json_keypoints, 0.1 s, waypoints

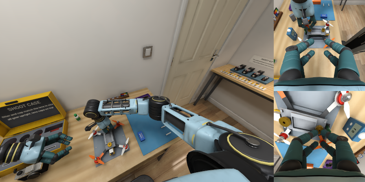R 459 10 892, 3 -13 -99, 97 23 0, 5, tips 19 -10 131, 19 11 131, -19 10 131, -19 -11 131. L 395 193 989, -2 -79 -62, -100 2 0, 26, tips 19 21 131, 19 -21 131, -19 -21 131, -19 21 131. Base. Camera 130 -33 1456, 67 -32 -67, -42 -91 0
{"right": {"points": [455.7, 26.3, 1011.2, 447.1, 7.5, 892.3, 471.6, 13.4, 892.3], "thumb": [18.7, -10.4, 130.8], "index": [18.6, 11.0, 131.3], "middle": [-18.6, 10.3, 131.2], "ring": [-18.6, -10.6, 131.1]}, "left": {"points": [396.3, 287.7, 1062.9, 371.7, 193.8, 988.7, 417.3, 193.0, 988.7], "thumb": [18.6, 20.9, 131.2], "index": [18.6, -20.9, 131.1], "middle": [-18.6, -21.1, 131.4], "ring": [-18.6, 21.1, 131.1]}, "base": [0.0, 0.0, 0.000]}

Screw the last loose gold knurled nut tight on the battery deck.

{"right": {"points": [456.6, 26.0, 1011.8, 455.9, 6.1, 892.7, 476.5, 21.5, 892.8], "thumb": [18.8, -10.4, 130.7], "index": [18.6, 11.5, 131.7], "middle": [-18.6, 10.9, 131.0], "ring": [-18.6, -11.1, 131.1]}, "left": {"points": [395.8, 287.3, 1062.8, 371.4, 193.5, 988.6, 416.9, 192.4, 988.9], "thumb": [18.6, 21.0, 131.3], "index": [18.6, -21.3, 131.4], "middle": [-18.6, -21.7, 131.2], "ring": [-18.6, 21.6, 131.5]}, "base": [0.7, 0.0, 0.000]}
